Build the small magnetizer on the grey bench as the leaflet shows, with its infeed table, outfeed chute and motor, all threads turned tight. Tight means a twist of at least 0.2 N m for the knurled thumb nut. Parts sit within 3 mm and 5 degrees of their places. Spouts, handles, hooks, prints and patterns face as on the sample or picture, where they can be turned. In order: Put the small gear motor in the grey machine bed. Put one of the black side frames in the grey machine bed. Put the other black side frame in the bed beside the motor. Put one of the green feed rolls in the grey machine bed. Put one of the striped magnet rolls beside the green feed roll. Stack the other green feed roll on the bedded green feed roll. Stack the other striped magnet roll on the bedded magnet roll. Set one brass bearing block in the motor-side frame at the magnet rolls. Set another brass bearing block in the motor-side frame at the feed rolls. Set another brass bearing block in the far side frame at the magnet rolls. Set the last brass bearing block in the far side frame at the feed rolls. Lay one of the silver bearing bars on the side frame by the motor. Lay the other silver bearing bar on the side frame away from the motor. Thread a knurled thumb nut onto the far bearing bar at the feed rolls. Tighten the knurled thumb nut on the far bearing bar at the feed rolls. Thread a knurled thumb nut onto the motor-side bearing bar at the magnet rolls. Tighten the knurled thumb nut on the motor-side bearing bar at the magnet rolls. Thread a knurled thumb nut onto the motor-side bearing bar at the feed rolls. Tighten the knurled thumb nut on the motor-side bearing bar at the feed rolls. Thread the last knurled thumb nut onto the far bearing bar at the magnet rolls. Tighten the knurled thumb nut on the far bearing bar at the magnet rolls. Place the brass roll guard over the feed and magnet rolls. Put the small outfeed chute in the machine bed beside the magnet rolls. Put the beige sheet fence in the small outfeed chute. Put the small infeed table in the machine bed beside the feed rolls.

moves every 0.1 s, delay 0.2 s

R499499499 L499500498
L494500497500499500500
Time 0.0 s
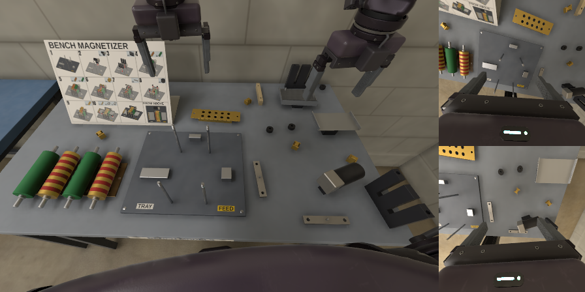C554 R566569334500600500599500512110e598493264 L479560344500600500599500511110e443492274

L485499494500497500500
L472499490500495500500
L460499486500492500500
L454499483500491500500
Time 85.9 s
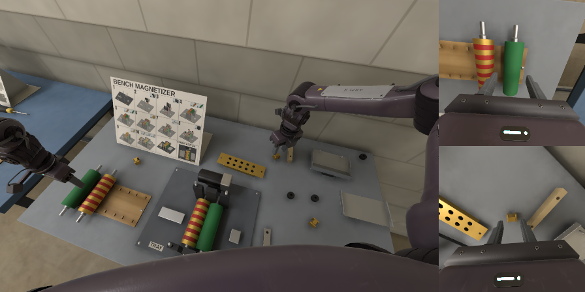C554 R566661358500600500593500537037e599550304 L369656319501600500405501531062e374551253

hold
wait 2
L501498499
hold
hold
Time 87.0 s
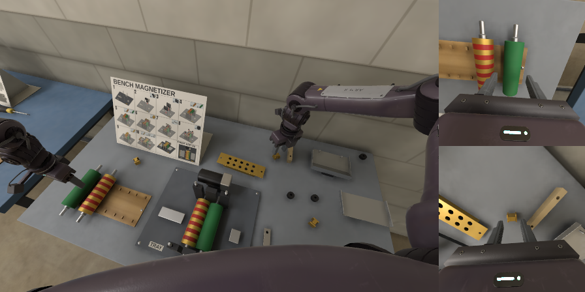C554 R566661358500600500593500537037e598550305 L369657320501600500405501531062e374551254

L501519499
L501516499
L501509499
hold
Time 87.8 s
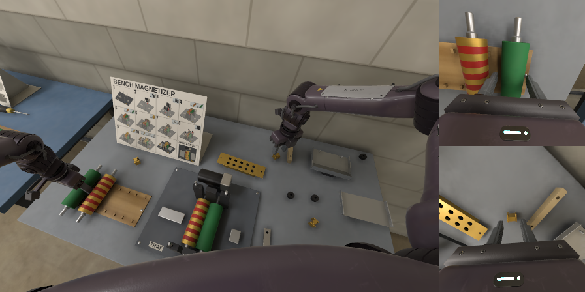C554 R566661358500600500593500537037e598550305 L369669320501600500405501531062e376556258

L501499499500500500460
L501499498500500500460
L501499498500500500490
L501499498500500500490
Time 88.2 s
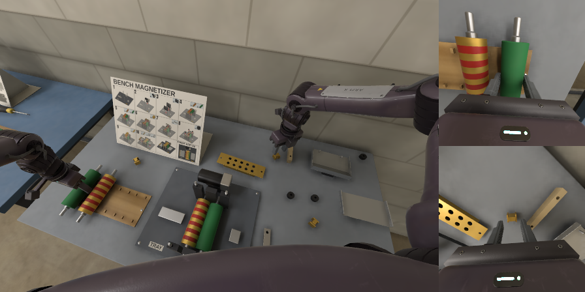C554 R566661358500600500593500537037e598550305 L369669320500600500405500531047e376556258

L501499498500500500490
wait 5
L501491499
L503481498
L509470498
L518463495
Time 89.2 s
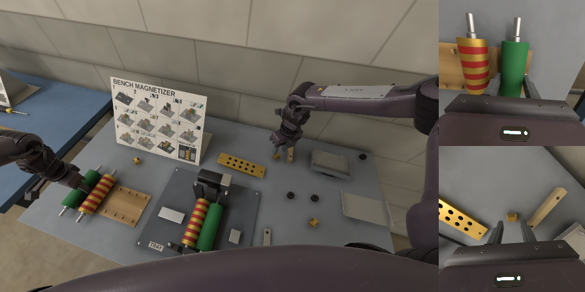C554 R566661358500600500593500537037e599550304 L369668319500600500405500531047e376555257

L531463492
L542468489
L548474487
L550477486
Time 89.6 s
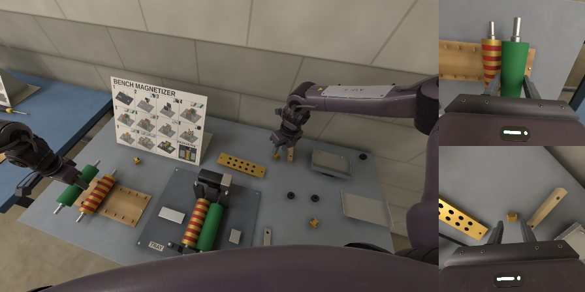C554 R566661358500600500593500537037e599550304 L377655317500600500405500531047e374551250

L551479485
L550480486
L551481486e504494512
L551483485e505492516
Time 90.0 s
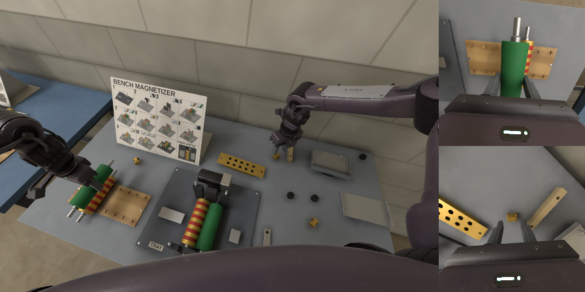C554 R566661358500600500593500537037e598550305 L395646312500600500405499531047e372550247

L552484485500501499500e507493520
L552484486e510493525
L552485485e514488531
L552485485e518482535
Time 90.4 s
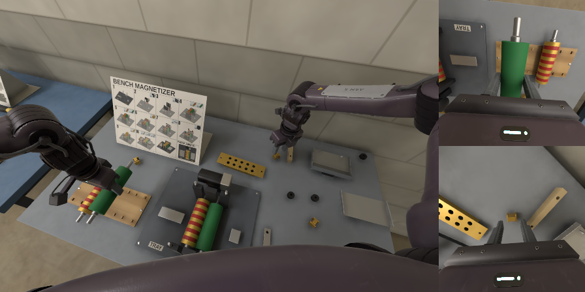C554 R566661358500600500593500537037e598550304 L417639306500600500405500531047e374547252

L552485485e522476537
L551485484e529478539
L551485485e533482539
L552486485e538478538
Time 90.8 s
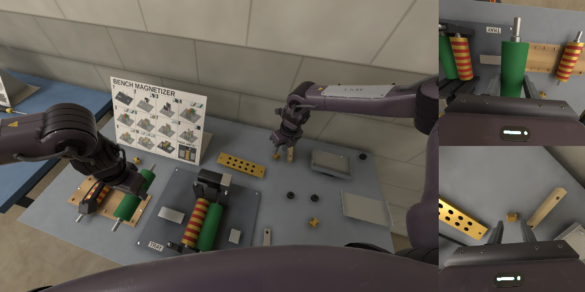C554 R566661358500600500593500537037e598550304 L442632299500600500405500531047e381540266

L551488484e543479536
L551491484500499500500e547488536
L551498484e550499535
L551505484e552504532
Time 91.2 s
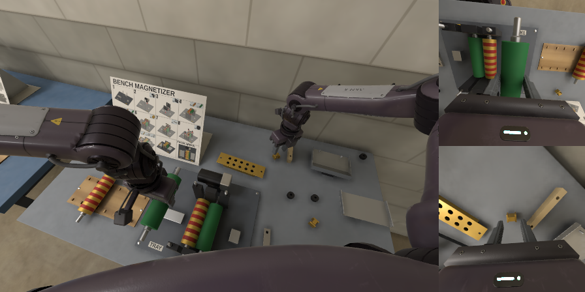C554 R566661358500600500593500537037e598550304 L465627293500600500405500531047e397530282

L546514485e550511527
L539522486e547515521
L525524490
L512520495
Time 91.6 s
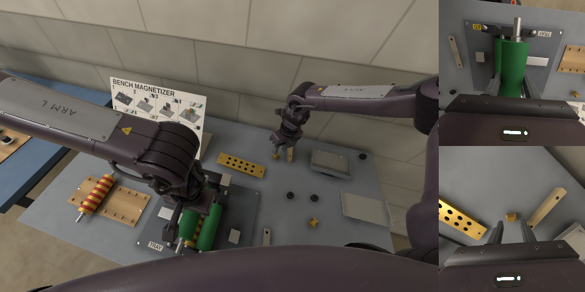C554 R565661358500600500593500537037e598550304 L486630286500600500405500530047e420532297

L503510497
L499502498
hold
hold
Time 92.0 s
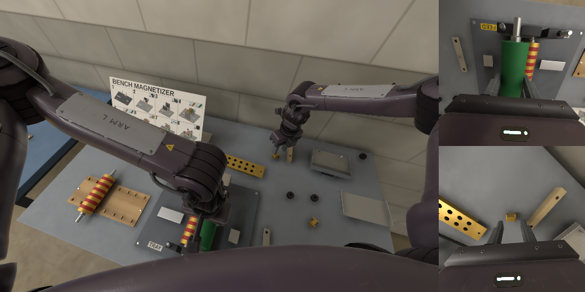C554 R565661358500600500593500537037e597550304 L494639283500600500405500531047e430538301

hold
hold
L498497499
L497498499
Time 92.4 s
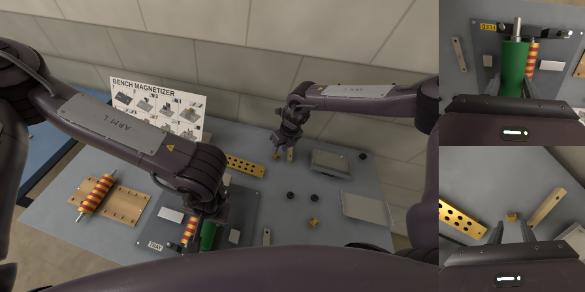C554 R565661358500600500593500537037e598550304 L494639283500600500405500530047e431538301

hold
hold
hold
L499501498
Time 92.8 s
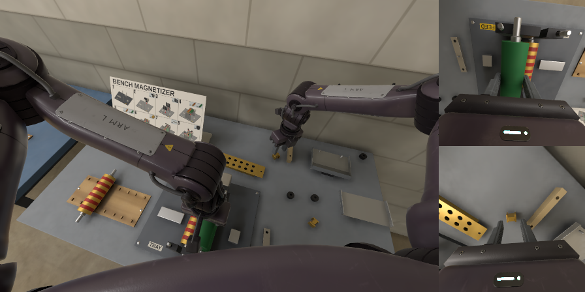C554 R565661358500600500593500537037e598550304 L494639284500600500405500531047e430538301

L498505497
L498506498
L499505499
hold
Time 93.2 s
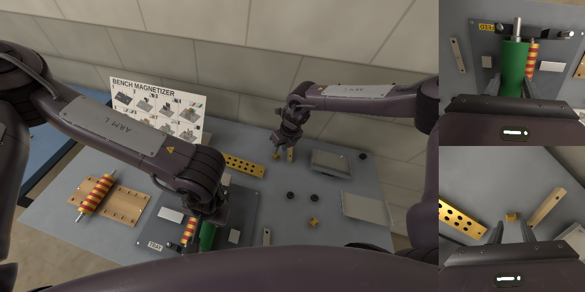C554 R565661358500600500593500537037e598550304 L493641283500600500405500531047e430539301

hold
hold
hold
L499504498
L499510499
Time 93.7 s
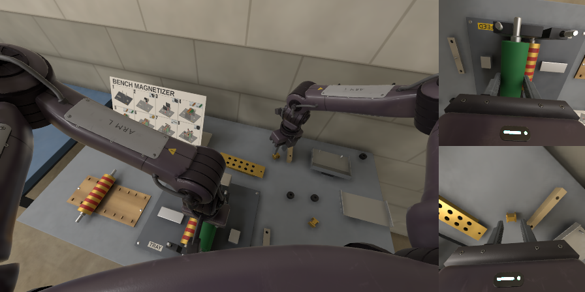C554 R565661358500600500593500537037e598550304 L493643283500600500405500531047e431540302

L499514499
L500516499
L500513499
L499508498
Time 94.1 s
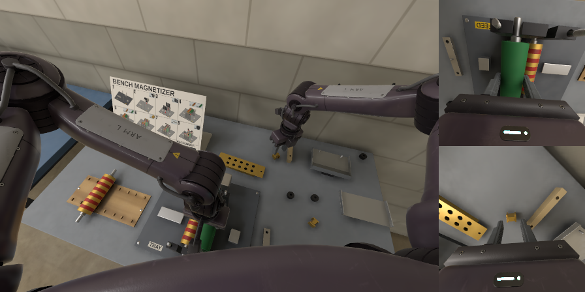C554 R565661358500600500593500537037e598550304 L493648283500600500405500531047e431543302

hold
L499499498
hold
hold
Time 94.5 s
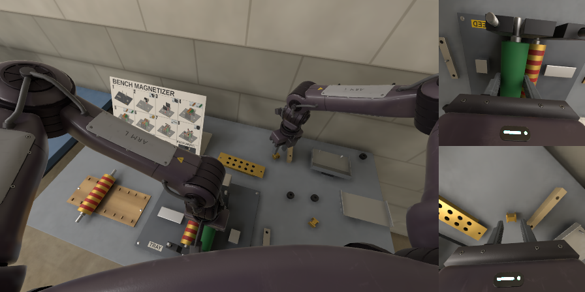C554 R565661358500600500593500537037e598550304 L493652283500600500405500530047e432546303

L499499499500500500510
L499499499500500500509
hold
hold
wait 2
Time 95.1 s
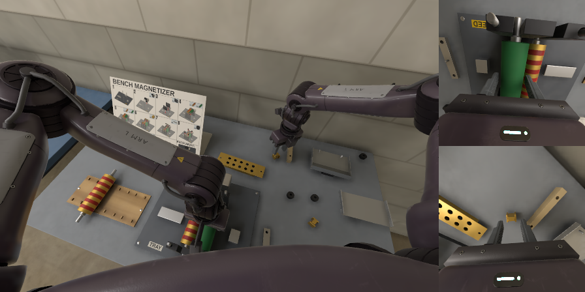C554 R565661358500600500593500537037e598550305 L493652283500600500405500531057e432546303

L499494499
L499484499
L495474500500500500506
L487467502
L474468506e465474487
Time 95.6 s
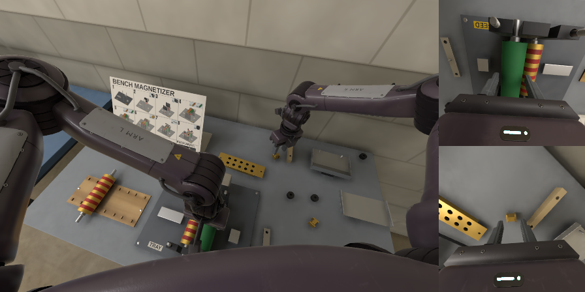C554 R565661358500600500593500537037e598550304 L493647283500600500405500531056e432544302

L460476510e453478480
L451486512e446486474
L448494513e447494470
L447499513e449499466
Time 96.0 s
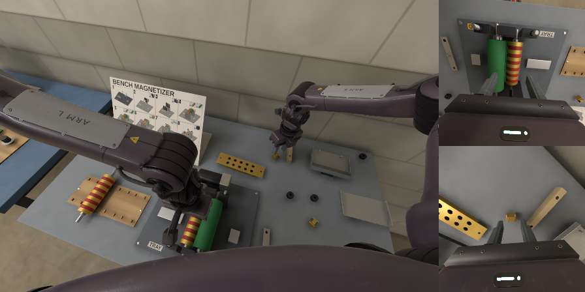C554 R565661358500600500593500537037e597550305 L480636287500600500405500531062e417535297

L447501513e455501463
L447502513e459503461
L448502514e463505460
L448503514e469507461
